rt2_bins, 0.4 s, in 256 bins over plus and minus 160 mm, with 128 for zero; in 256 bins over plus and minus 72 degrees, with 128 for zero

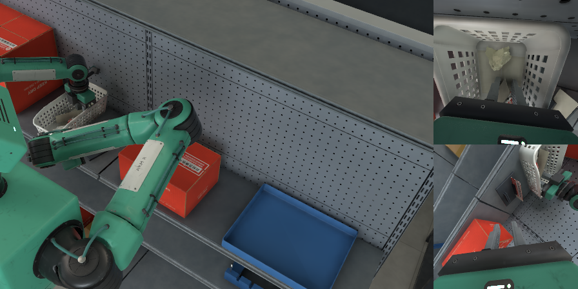R 436 134 143, 77 12 -63, 36 74 57, 26. L 637 353 19, 0 0 -100, -12 -99 0, 25. Base. Camera -235 -654 1182, 63 32 -71, 53 -84 9

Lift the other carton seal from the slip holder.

0 138 182 89 82 109 162 195 128 128 143 128 128 128 185 128 128 128
